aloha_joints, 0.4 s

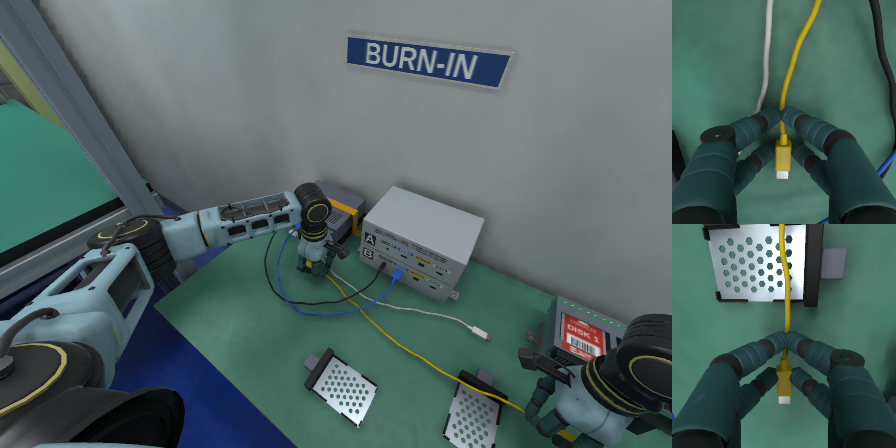R joints 108 73 -124 134 89 -77 71, 318 -248 71, -12 3 -99, 97 -23 -12, 0, tips 19 -2 130, 19 6 132, -19 12 131, -19 -12 131. L joints 59 47 -71 94 70 -87 31, 491 224 16, 0 -1 -100, -98 21 0, 0, tips 19 5 133, 19 -10 133, -19 -16 131, -19 14 131. Torso joints 720. Base. Camera 128 30 574, 67 26 -69, 37 -93 0
[1.034, 0.815, -1.232, 1.633, 1.220, -1.521, 0.549, 0.00, 0.019, 0.005, 0.133, 0.019, -0.010, 0.133, -0.019, -0.016, 0.131, -0.019, 0.014, 0.131, 1.884, 1.282, -2.158, 2.333, 1.550, -1.341, 1.247, 0.00, 0.019, -0.002, 0.130, 0.019, 0.006, 0.132, -0.019, 0.012, 0.131, -0.019, -0.012, 0.131, 0.720, 0.000, 0.000, 0.000]

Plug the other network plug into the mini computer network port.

[1.031, 0.812, -1.235, 1.626, 1.215, -1.514, 0.545, 0.00, 0.019, -0.014, 0.122, 0.019, 0.017, 0.118, -0.019, 0.006, 0.121, -0.019, -0.009, 0.120, 1.884, 1.280, -2.157, 2.330, 1.552, -1.341, 1.246, 0.00, 0.019, 0.033, 0.100, 0.019, -0.042, 0.078, -0.019, -0.036, 0.084, -0.019, 0.036, 0.083, 0.719, 0.000, 0.000, 0.000]
